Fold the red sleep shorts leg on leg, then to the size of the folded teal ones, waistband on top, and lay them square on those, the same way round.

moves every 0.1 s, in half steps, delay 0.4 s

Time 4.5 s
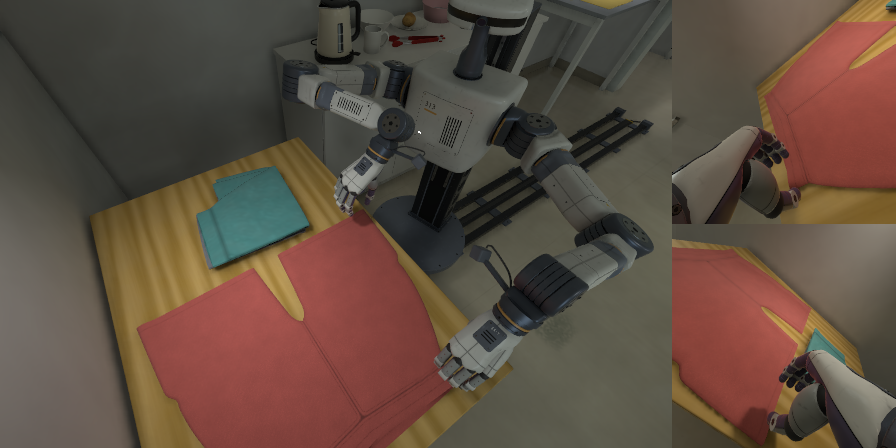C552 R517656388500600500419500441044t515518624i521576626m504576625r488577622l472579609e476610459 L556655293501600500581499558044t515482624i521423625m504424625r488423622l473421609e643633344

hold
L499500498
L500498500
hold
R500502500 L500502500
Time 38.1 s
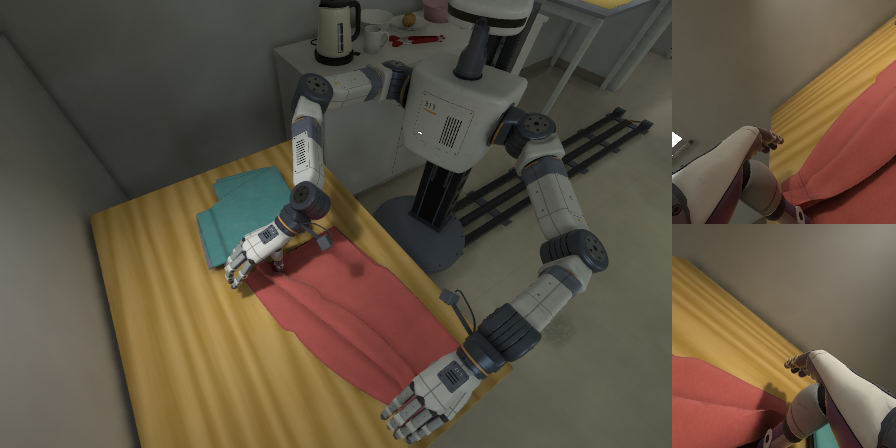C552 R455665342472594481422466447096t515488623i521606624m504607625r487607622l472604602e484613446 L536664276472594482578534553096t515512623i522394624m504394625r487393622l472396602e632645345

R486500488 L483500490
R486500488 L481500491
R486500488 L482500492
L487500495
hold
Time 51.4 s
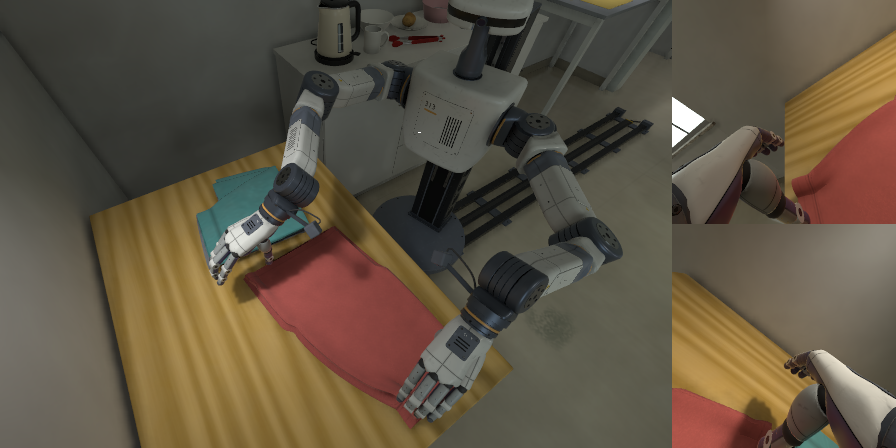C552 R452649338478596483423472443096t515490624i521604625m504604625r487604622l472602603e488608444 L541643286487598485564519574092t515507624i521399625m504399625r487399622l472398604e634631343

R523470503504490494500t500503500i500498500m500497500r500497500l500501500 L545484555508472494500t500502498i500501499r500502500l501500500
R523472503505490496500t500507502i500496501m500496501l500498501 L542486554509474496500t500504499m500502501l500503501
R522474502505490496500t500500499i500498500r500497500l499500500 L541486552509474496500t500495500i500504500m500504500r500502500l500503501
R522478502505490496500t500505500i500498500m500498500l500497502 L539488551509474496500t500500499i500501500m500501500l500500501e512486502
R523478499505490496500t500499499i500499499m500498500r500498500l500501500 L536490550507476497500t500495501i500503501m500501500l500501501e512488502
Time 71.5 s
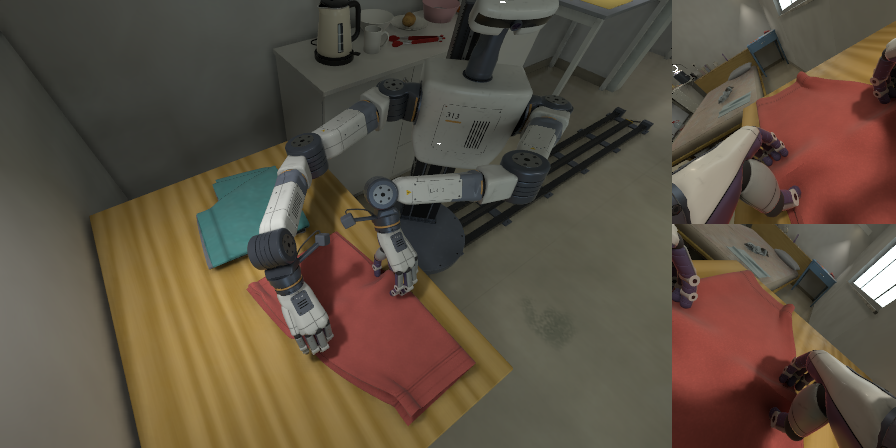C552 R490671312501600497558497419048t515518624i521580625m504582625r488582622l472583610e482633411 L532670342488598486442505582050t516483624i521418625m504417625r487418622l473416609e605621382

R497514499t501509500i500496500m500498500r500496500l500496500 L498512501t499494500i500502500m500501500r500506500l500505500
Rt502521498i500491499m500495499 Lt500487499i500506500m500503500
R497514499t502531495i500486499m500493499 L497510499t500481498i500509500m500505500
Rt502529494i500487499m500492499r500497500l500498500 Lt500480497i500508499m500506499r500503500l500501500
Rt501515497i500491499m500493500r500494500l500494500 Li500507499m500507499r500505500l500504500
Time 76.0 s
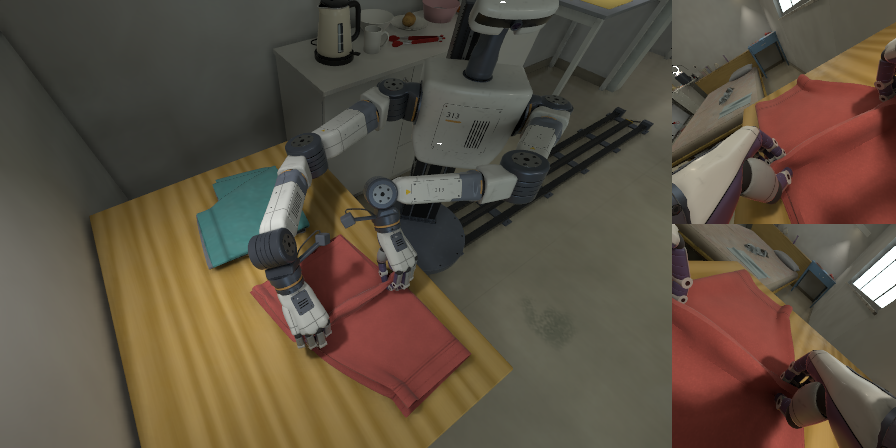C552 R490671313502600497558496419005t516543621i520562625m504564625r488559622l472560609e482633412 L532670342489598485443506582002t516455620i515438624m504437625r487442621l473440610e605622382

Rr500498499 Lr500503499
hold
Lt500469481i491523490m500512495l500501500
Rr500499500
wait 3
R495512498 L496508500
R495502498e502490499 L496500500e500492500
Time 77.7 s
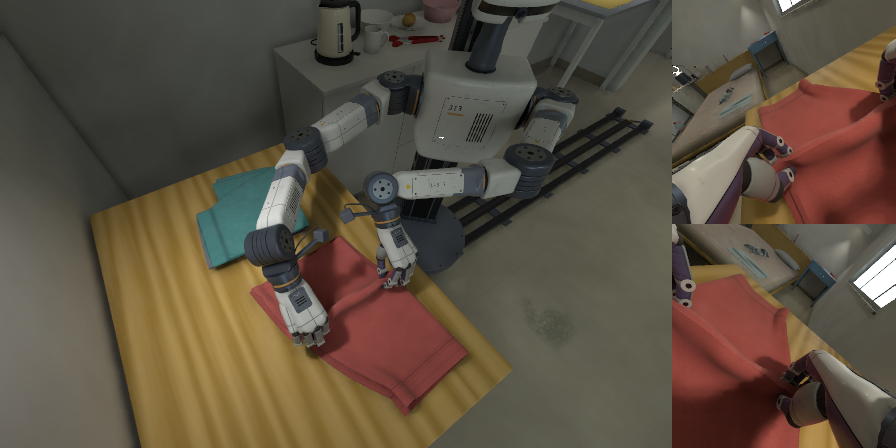C552 R489664312501600498558497419004t517543621i525561625m504563625r487558622l472559609e482624411 L531663342489598486442505582001t522456621i530439626m504440625r488446620l473443610e604612382

R500448500i493477490m500486494r500498499l500499500e500448500 L500448500t501468480i495527488m501512495e502448499
R500450500t504533480m500485494e500448500 L500450500i496528488e502448499
R500458500i490479491e500452500 L500458500e502452499
R500472500r500498500l500499500e500464500 L500472500t502468480r501501500l500501500e500466500
Ri492478490
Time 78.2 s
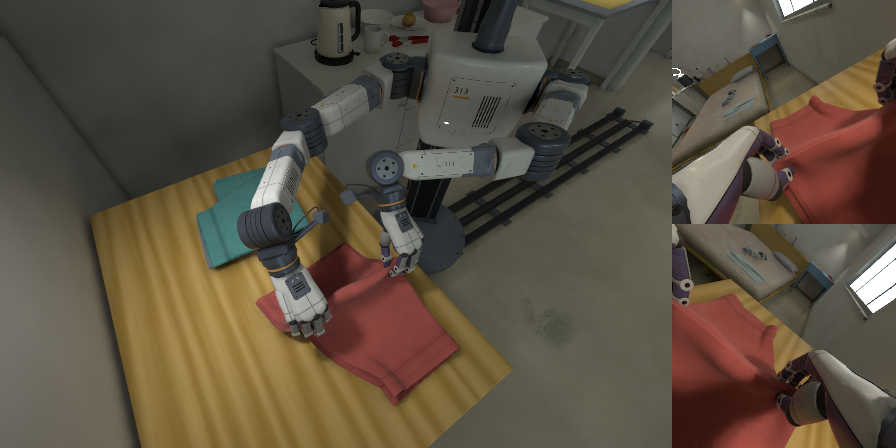C552 R490650312501600498558497418003t517544622i528560625m504564626r487557622l472558609e482611411 L531649342489598486443505582001t520455621i524437626m503441625r488449620l473444610e604599382

Ri500475489 Li497529488
hold
Li497529487m500512494r500502499
Lt501467479
hold
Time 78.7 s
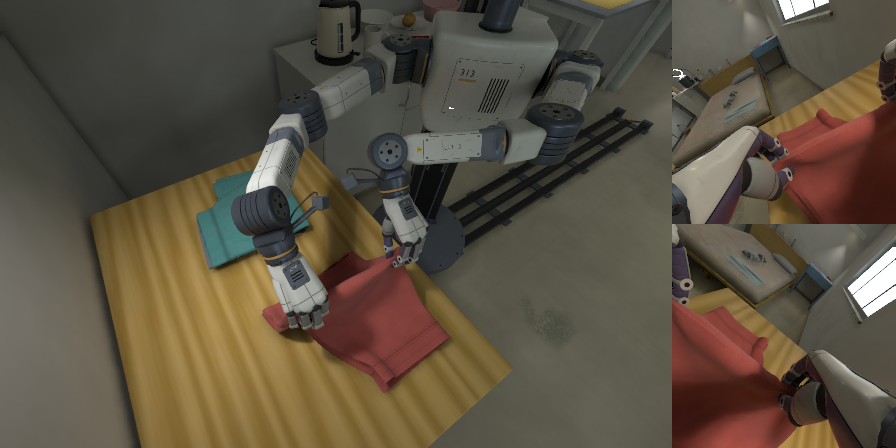C552 R490643312501600498558497419002t511545621i519561625m502564626r487556622l472557609e482604411 L531642342489598486443505582000t520454621i522437627m504441625r488449620l472445610e604592382

Lr500501500
hold
R500498500 L501498502
R500490500 L501490502m502512495r500502499
R500478500e500480500 L501478502e502480499
R500466500e500464500 L502466499e502464499
R500454500e500452500 L502454499e502452499
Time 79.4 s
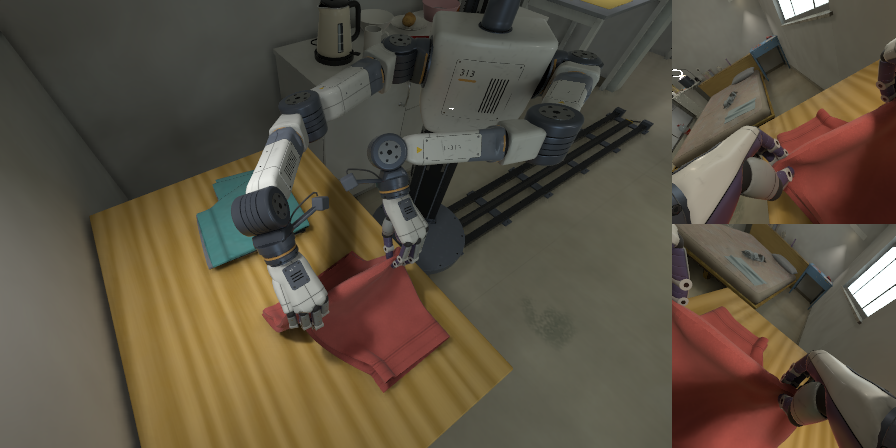C552 R490643312501600498558497419002t511545621i519561626m502564626r487556622l472557609e482604411 L531642342489598486443505582000t519455621i521437627m503441625r488450620l472445610e604592382

R499446503e500450500 L501446502e500448500
R498434501e500444500 L501436502e500442500
R500440500e500444500 L500440500e500446500
R500444500e502446499 L500444500e500448500
R500452500e500450500 L500450500e500450500
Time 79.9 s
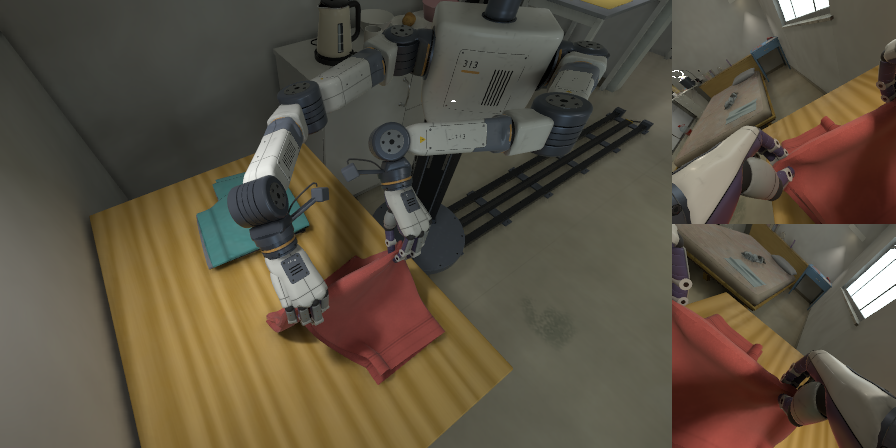C552 R490634312501600498558497419002t511545621i519561626m502564626r487556622l472557609e482596411 L531634341489598486443505582000t519455621i521437627m504442625r488450620l472445610e605584382

R500448500e500448500 L501446502e500446500
R500448500e500448500 L501448502e502448499
R500446500e500448500 L501448502e502448499
R500446500e500448500 L500448500e500448500
R500450500e500450500 L500450500e500450500
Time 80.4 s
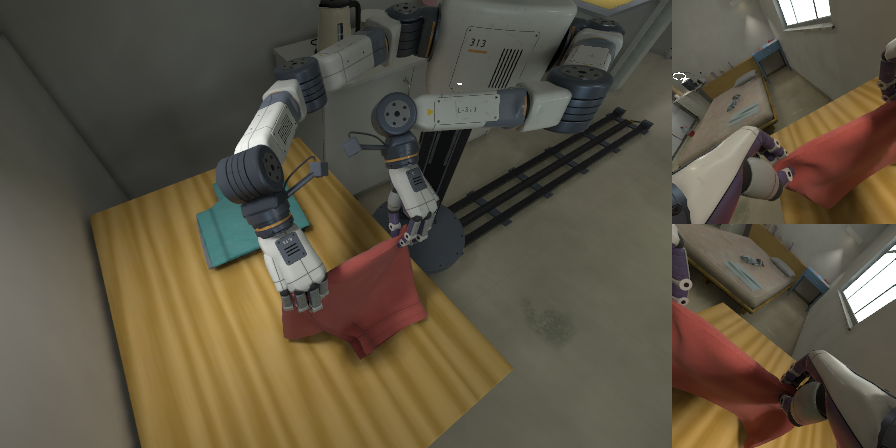C552 R490622312501600498558497419002t511545621i519561626m502564626r487556622l472557609e482585411 L531621341489598486443505582000t519455621i521437627m504442625r488450620l472445610e604574382

R500450500e500450500 L500450500e500450500
R500450500e500450500 L501448502e502448499
R501446502e500448500 L501446502e502446499
R501446502e500448500 L502446499e502448499
R500452500e500450500 L502452499e500452500
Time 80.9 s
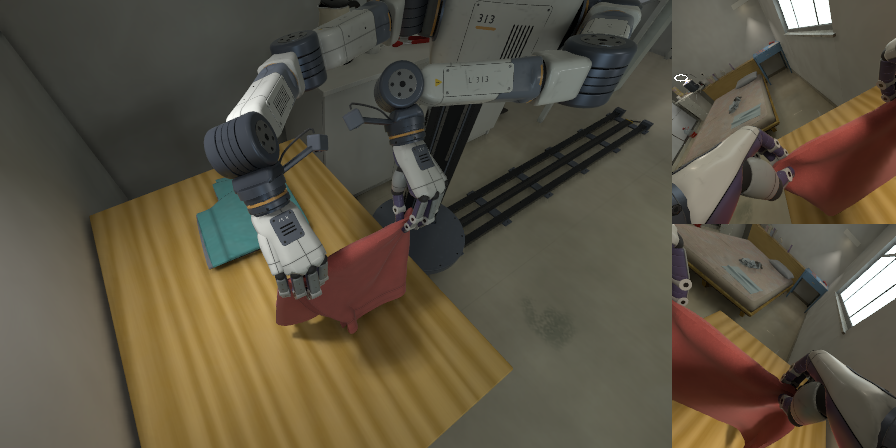C552 R490609312501600498558497419002t511545621i519561626m502564626r487556622l472557609e482573411 L531609341489598486443505582000t519455621i521437627m504442625r488451619l472445610e604561382

R500462500e500456500 L500462500e500458500
R500476500e500468500 L500476500e500470500
R500488500 L500488500
hold
hold
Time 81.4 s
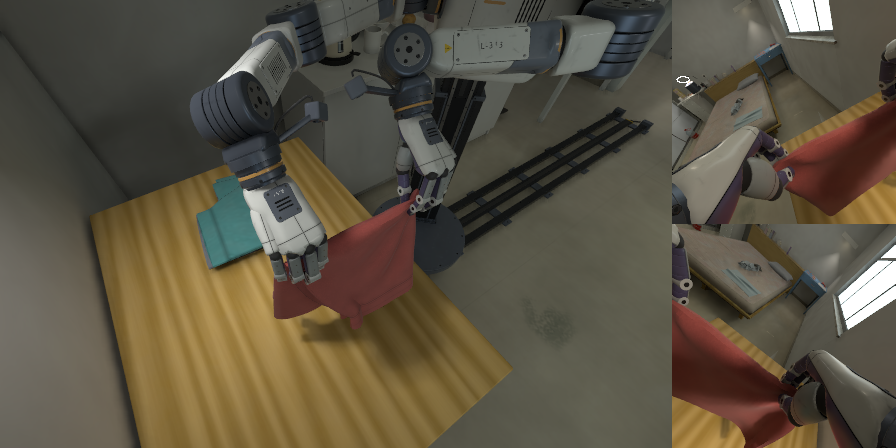C552 R490597312501600498558497419002t511545621i519561626m502564626r487556622l472557609e482560411 L532597341489598486443505582000t519455621i521437627m504442625r488451619l472445610e605549382

hold
hold
hold
L501498502
hold
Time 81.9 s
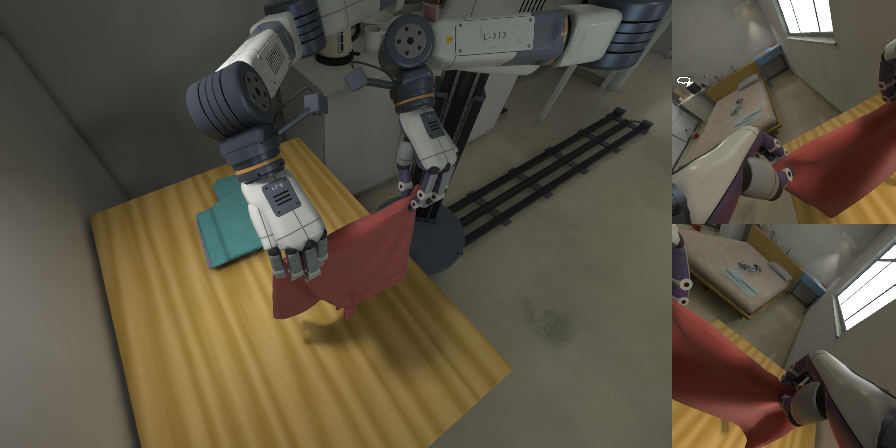C552 R490596312501600498558497419002t511545621i519561626m502564626r487556622l472557609e482556411 L531595341489598486443505582000t519455621i521437627m504442625r488451619l472445610e604545382

hold
hold
hold
hold
hold
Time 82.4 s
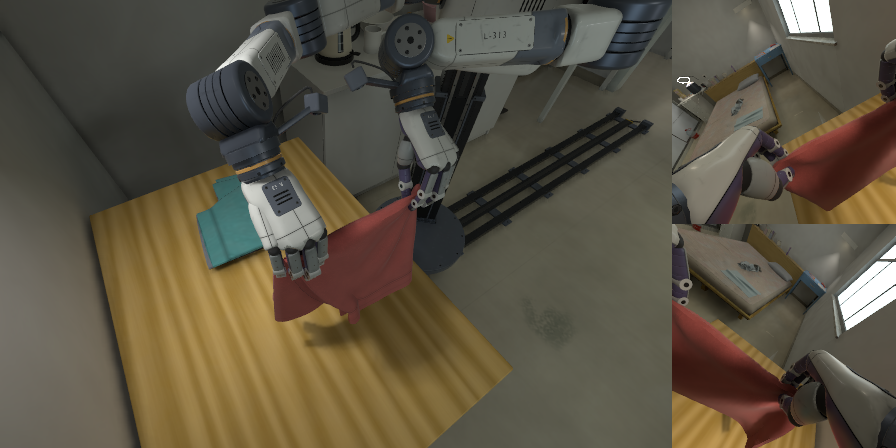C552 R490595312501600498558497419002t511545621i519561626m502564626r487556622l472557609e482556411 L531595341489598486443505582000t519455621i521437627m504442625r488451619l472445610e604545382

hold
hold
hold
hold
hold
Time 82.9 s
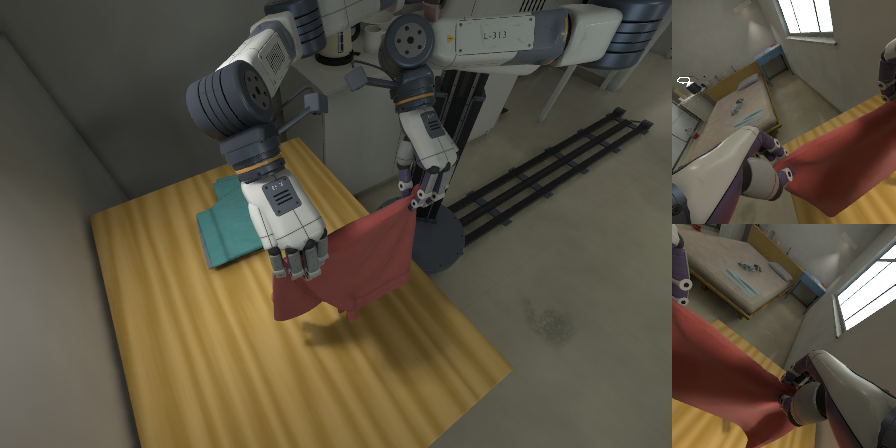C552 R490595312501600498558497419002t511545621i519561626m502564626r487556622l472557609e482556411 L531595341489598486443505582000t519455621i521437627m504442625r488451619l472445610e604545382

hold
hold
hold
hold
hold
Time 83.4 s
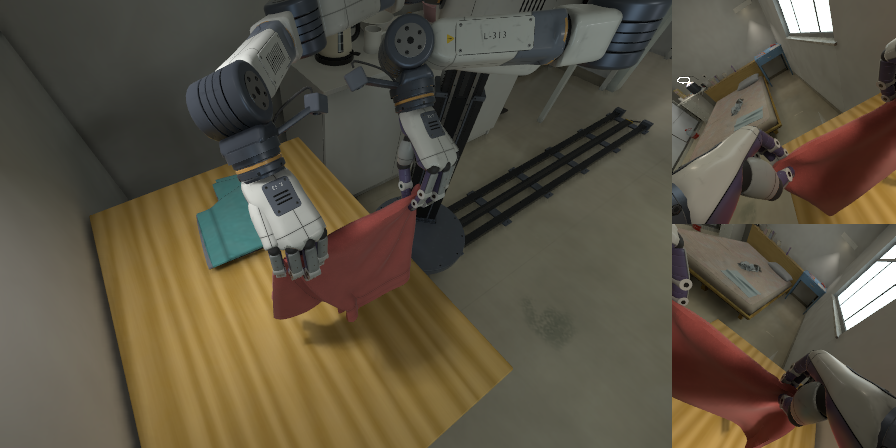C552 R490595312501600498558497419002t511545621i519561626m502564626r487556622l472557609e482556411 L531595341489598486443505582000t519455621i521437627m504442625r488451619l472445610e604545382

hold
hold
hold
hold
hold
hold
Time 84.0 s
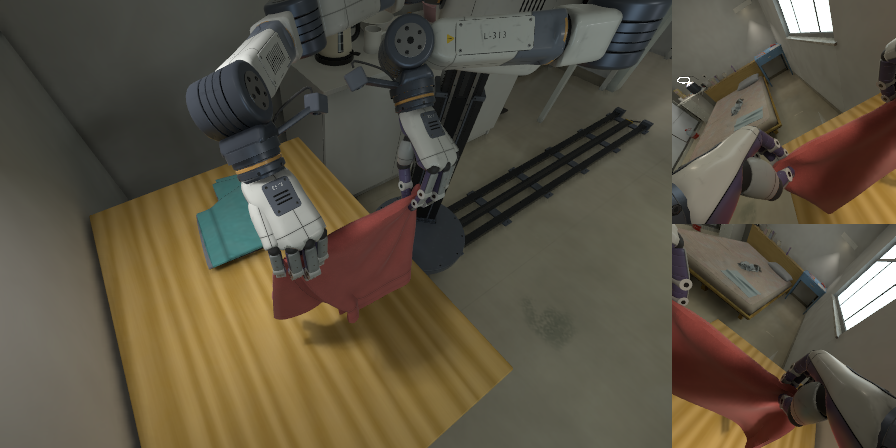C552 R490595312501600498558497419002t511545621i519561626m502564626r487556622l472557609e482556411 L531595341489598486443505582000t519455621i521437627m504442625r488451619l472445610e604545382

hold
B500500494
B500500484
B500500472
B500500460
B500500449
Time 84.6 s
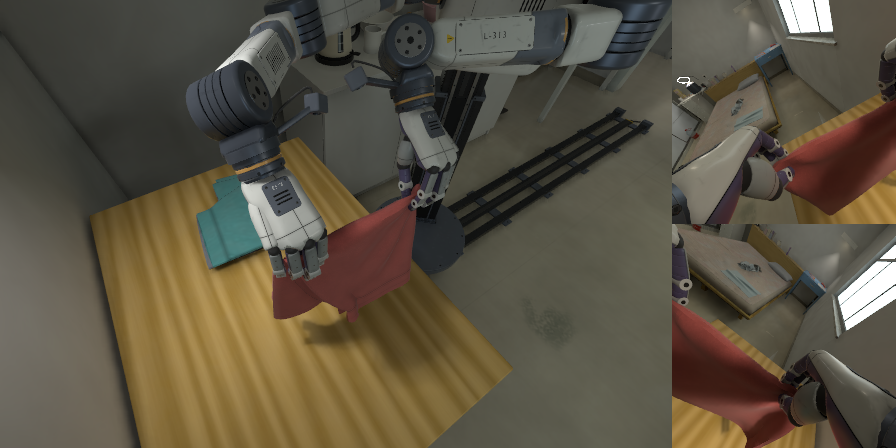C552 R490595312501600498558497419002t511545621i519561626m502564626r487556622l472557609e482556412 L531595341489598486443505582000t519455621i521437627m504442625r488451619l472445610e604545381

B500500441
B500500434
B500500427
B500500421
R499498503 Lr500501500 B500500419
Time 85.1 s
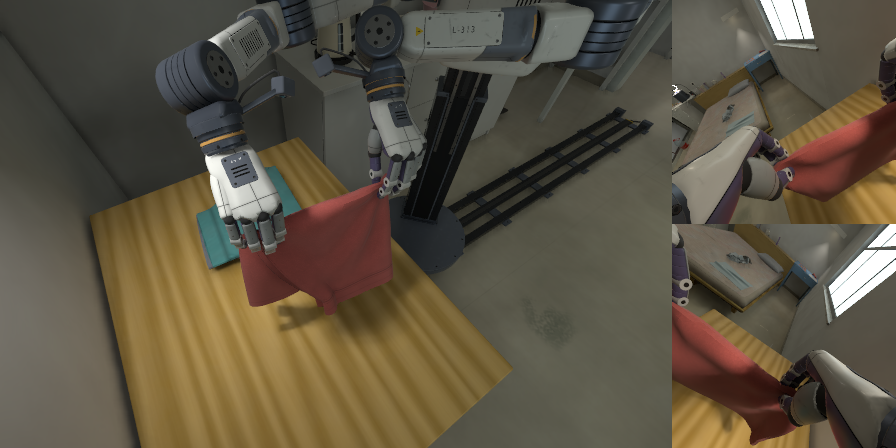C552 R472595326501600498549497413002t511545621i519561626m502564626r487556622l472557609e475556425 L517595350487598487452505588000t519455621i521437627m504442625r488451619l472445610e594545382

B500500416
B500500417
Lr500501500l500501500 B500500421
B500500425
Lr500502500 B500500429
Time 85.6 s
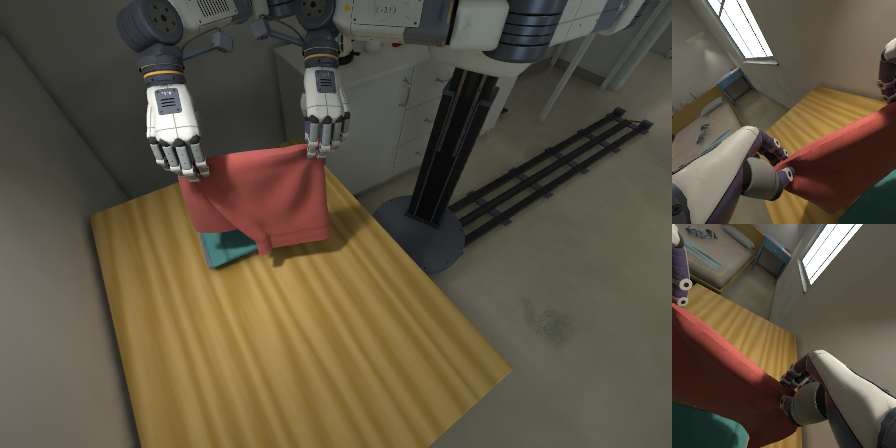C552 R436595364500600497524497403002t511545621i519561625m503564626r487556622l472557609e466556460 L486595376485598491476505597000t520455621i521437627m504442625r488451619l472445610e569545387

Lr500501500 B500500437
Lr500499500 B500500445
Lt501467479r500497501 B500500456
Lr500498501 B500500467
Lr500502499 B500500478
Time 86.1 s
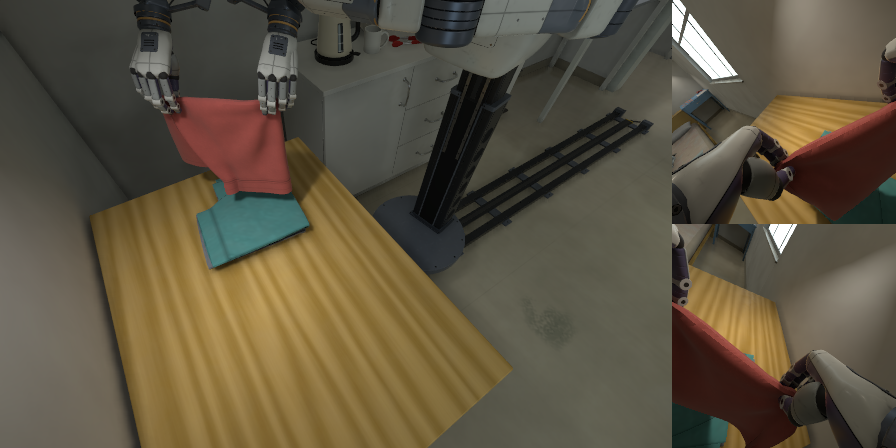C552 R411595415500600497496497400002t510545621i519561625m503564626r487557622l472557609e466556498 L462595412483598495504505600000t521455621i521437627m504443625r488452620l472446610e544545400

hold
Lr500501499
hold
hold
Lr501501500
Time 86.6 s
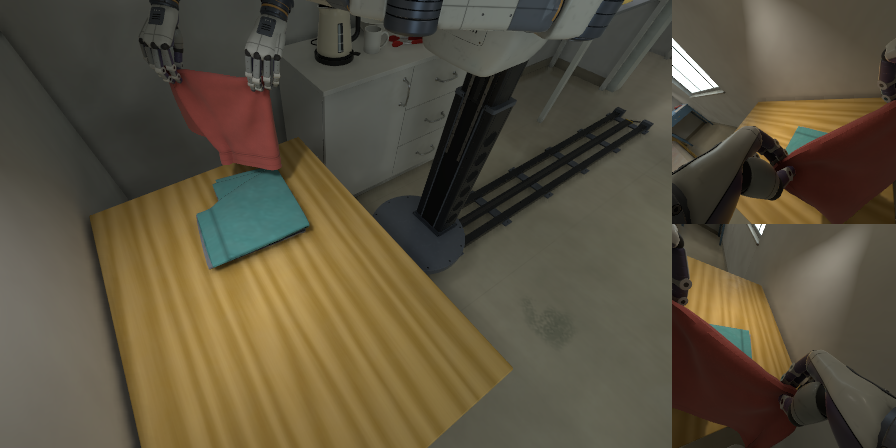C552 R404595444499600497481497402002t510545621i519561625m503564626r487557622l472557609e470556518 L454595434482598498519505598000t521454621i521437627m504443625r488452620l472446609e533545409

hold
hold
Li498530487
hold
hold
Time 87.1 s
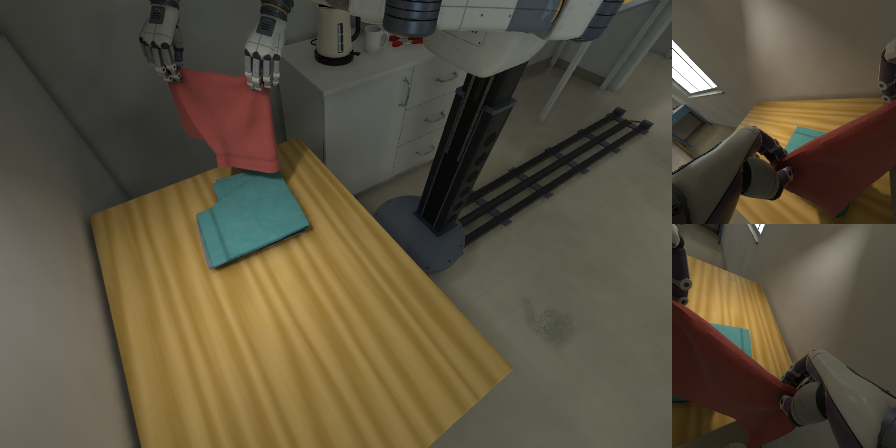C552 R404595444499600497481497402002t510545621i519561625m503564626r487557623l472557609e470556518 L454595434482598498519505598000t521454621i521437627m504443625r488452619l472446609e533545409

Lt500466479
hold
hold
Lm500512494
hold
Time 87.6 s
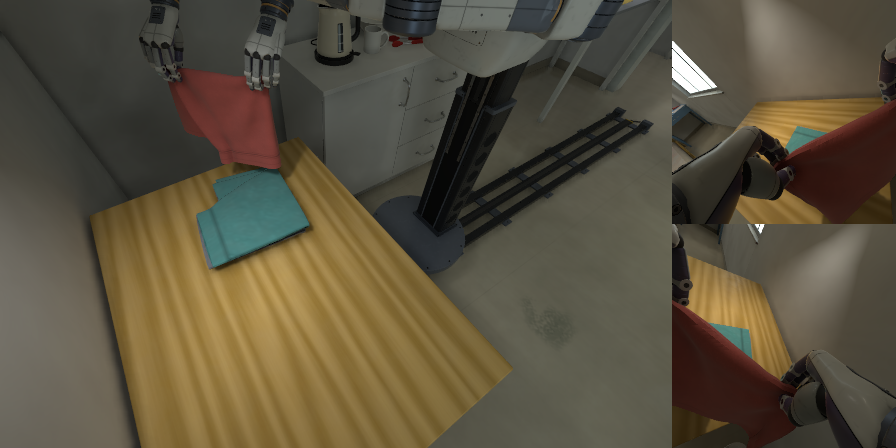C552 R404595444499600497481497402002t510545621i519561625m503564626r487557623l472557609e470556518 L454595434482598498519505598000t522455621i523437627m505443625r489452620l472446609e533545409

hold
hold
hold
hold
hold
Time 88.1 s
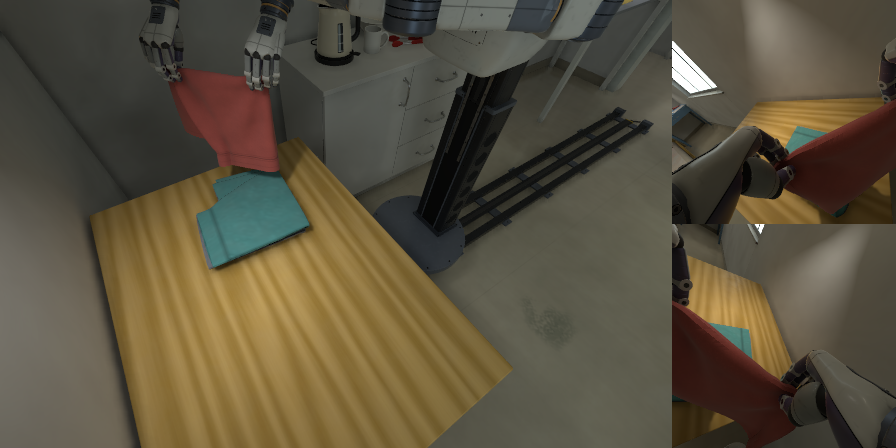C552 R404595444499600497481497402002t510545621i519561625m503564626r487557623l472557609e470556518 L454595434482598498519505598000t522454622i523437627m504442625r489452620l472446609e533545409

hold
hold
hold
hold
hold
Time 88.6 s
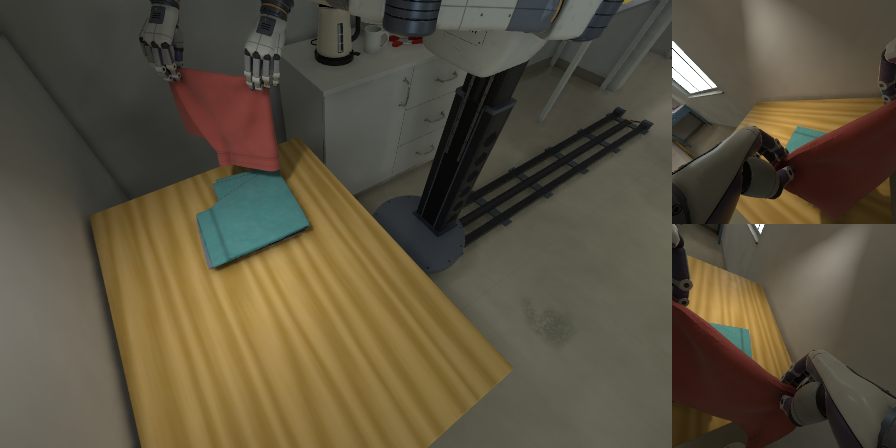C552 R404595444499600497481497402002t510545621i519561625m503564626r487557623l472557609e470556518 L454595434482598498519505598000t522454622i523437627m504442625r489452620l472446609e533545409

hold
hold
hold
hold
hold
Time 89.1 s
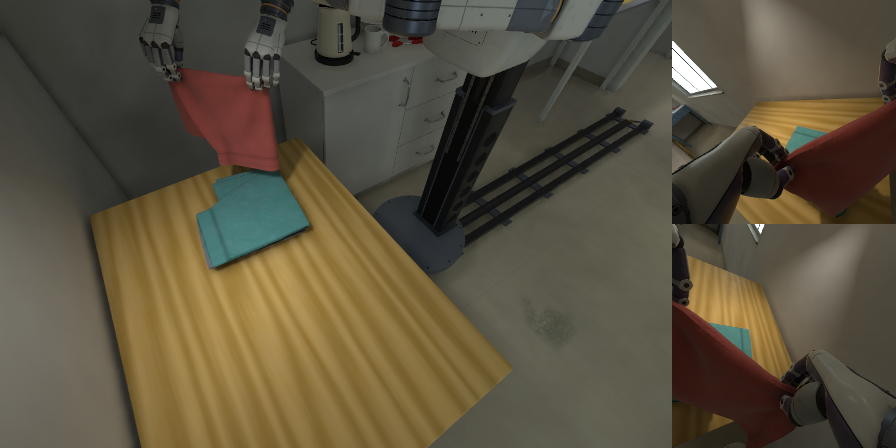C552 R404595444499600497481497402002t510545621i519561625m503564626r487557623l472557609e470556518 L454595434482598498519505598000t522454622i523437627m504442625r489452620l472446609e533545409

hold
hold
hold
R500500496498502501500 L499500492498502501500
R500500494498506501500 L498500484498506501500
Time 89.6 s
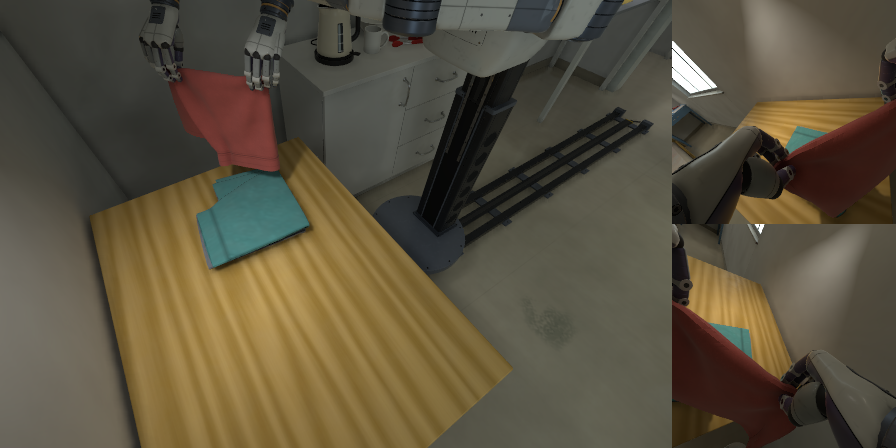C552 R404595444499600497481497402002t510545621i519561625m503564626r487557623l472557609e470556518 L454595434482598498519505598000t522454622i523437627m504442625r489452620l472446609e533545409

R498500490498508501500 L496500474498508501500
R497500488496510502500 L494500470496510502500
R498502486496510502500 L493500468496510502500
R498502486496512502500 L494500466496512502500
R498500486494514502500 L494500464496512502500e507514465
R499500483494514502500 L491502458494514502500e510514461
R499502481494514502500 L490502456494514502500e509512464
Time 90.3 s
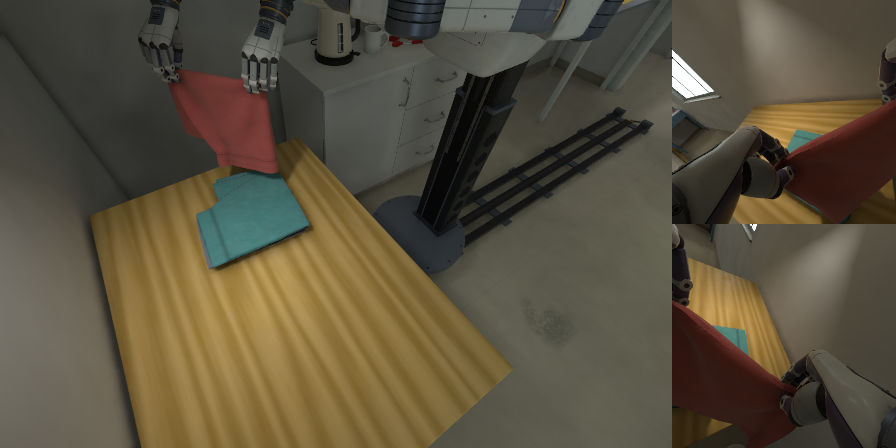C552 R403595442499600496477496403002t510545621i519561625m503564626r487557623l472557609e470557518 L453595430481598498524507597000t522454622i523437627m504442625r489452620l472446609e534545405

R498502479494516502500 L489502453494516502500e510514461
R498500479493518503500 L488500451494516502500e515520457
R498500479493518503500 L488502451493516503500
R500502478494516502500 L487500449493516503500
R501502476494516502500 L487502449493518503500
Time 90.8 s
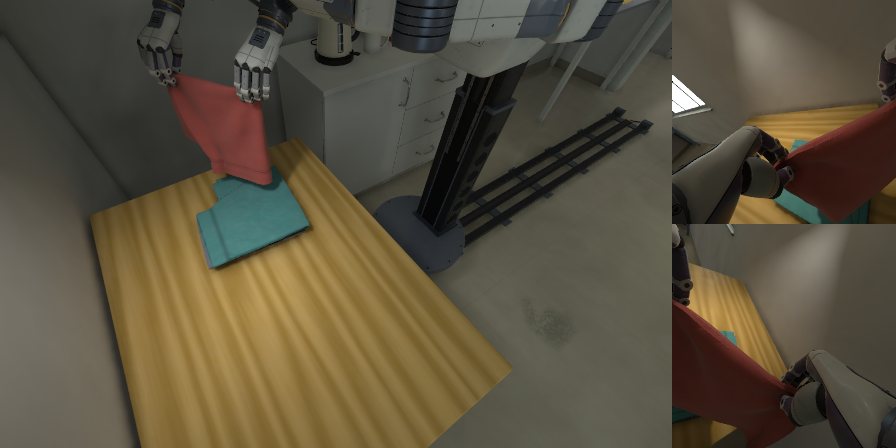C552 R403596437497600492466491407002t510545621i519561625m503564626r487557623l472557609e470558519 L450595419479598495535512593000t522454622i523437627m504442625r489453620l472446609e537547394

R501502476493518505500 L486504445495518504500
R502502473493520505500 L486504445493518505500
R502502473493520505500 L484502446493518505500
R502502473493518505500 L484500446493520505500
R502502473493518505500 L483500444495520504500
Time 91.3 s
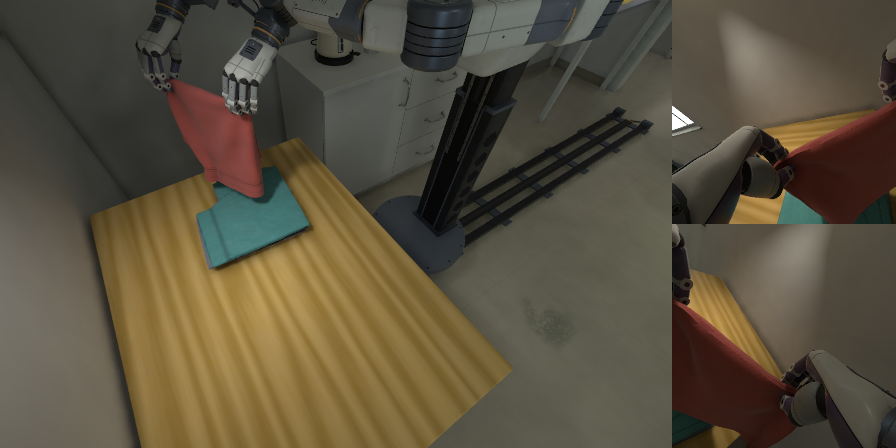C552 R402597432493599487453486413002t510545621i519561625m503564626r487557623l472557609e470559520 L447596407477597493548517586000t523454622i523437627m504443625r489453620l472446609e540550385

R504502472493518505500 L483502444495518504500
R504502472493520505500 L482502447494518507500e519498468
R504502472495520504500e498492486 L482502447494518507500
R504502472495518504500 L482500447494518507500
R506498472496518506500 L483500449496518506500
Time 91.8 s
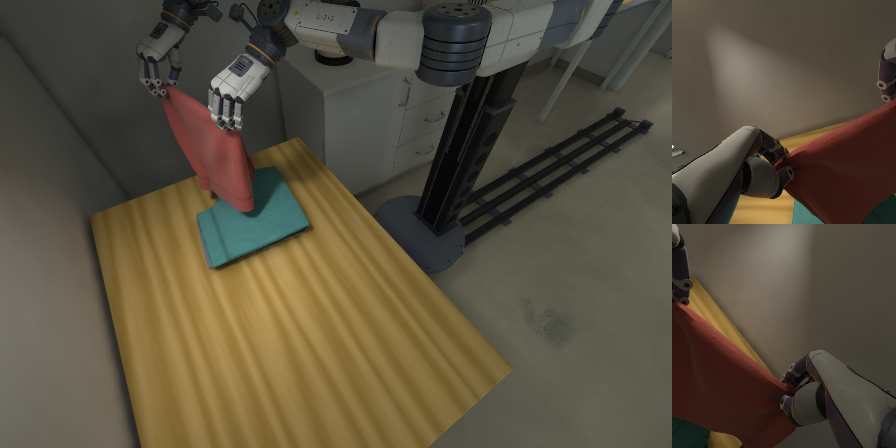C552 R402598425487598484441479422002t510545621i519561625m503565626r487557623l472557609e470559519 L443597394473596493560523577000t523454622i523437627m504443625r489453619l472446609e545551376

R506502474496518506500 L484502450496518506500
R506502474496518506500 L484502452496516506500
R504502474495516504500 L483500453496516506500
R504502474496516506500 L483500455496516506500
R503502477496516506500 L484500457496516506500
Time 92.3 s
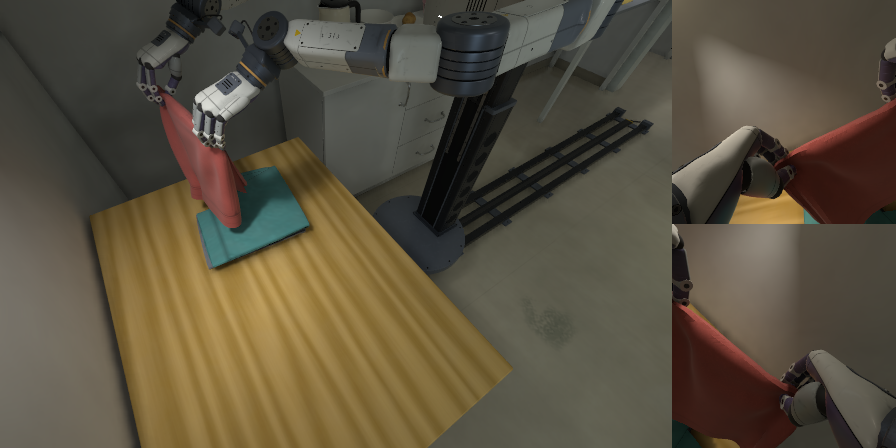C552 R403598418480596482430473433002t509545621i519561625m503565626r487557623l472557609e470559515 L438598381467594493570529566000t523454622i523437627m504443625r489453619l472446609e549552370

R505502476496514506500 L486502462496514506500
R504500479497514503500 L485502465498512505500
R506500478497512503500 L486500467497512503500l500501500
R505500481498512505500 L487500469497512503500
R504502483498510505500 L488500472497510503500
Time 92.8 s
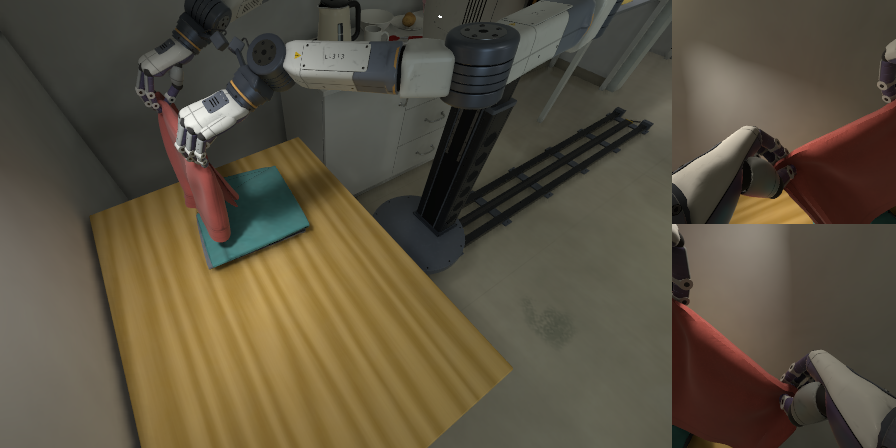C552 R404599413474595482424469443002t509546621i519561625m503565626r487557623l472557609e471560511 L434598371463593494576534556000t523454622i523437627m504443625r489453619l472446609e552553368

R503500486497510503500 L492500475498508505500
R504500488499508503500 L492500482500506504500
Rt511532481 L496500486499504503500
hold
Rm502484493
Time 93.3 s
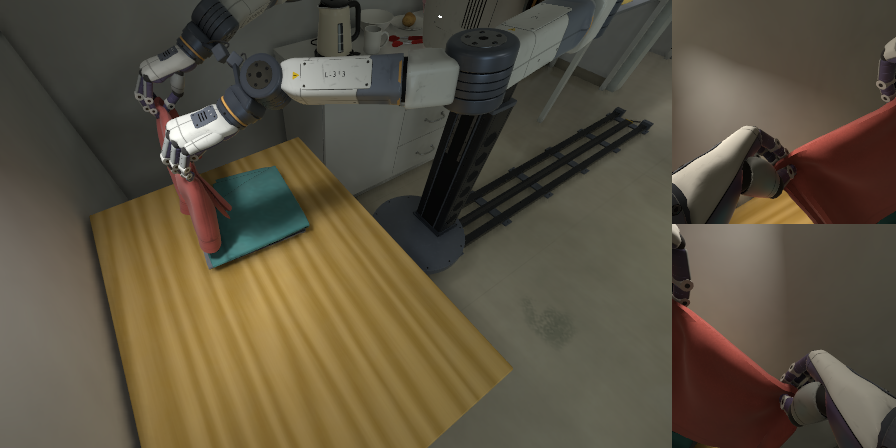C552 R405599407469593482420464452002t509546621i519560625m503565626r487557623l472557609e471562505 L430599363459591496580537547000t523453622i523437627m504443625r489453619l472447609e552555367

hold
hold
R500498500
hold
hold
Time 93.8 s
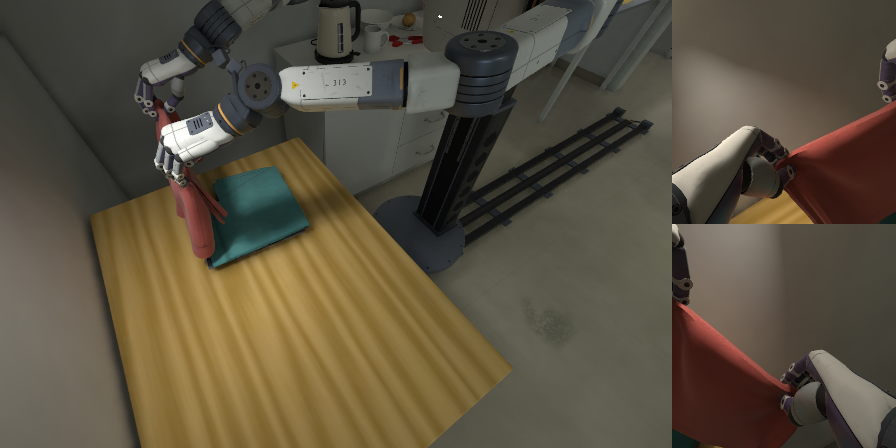C552 R405599406468593483419464455002t509546621i519560625m503565627r487558623l472557609e472562503 L429599361458591497581539544000t523453622i523437627m504443625r489453619l472447609e552556367

hold
hold
hold
hold
hold
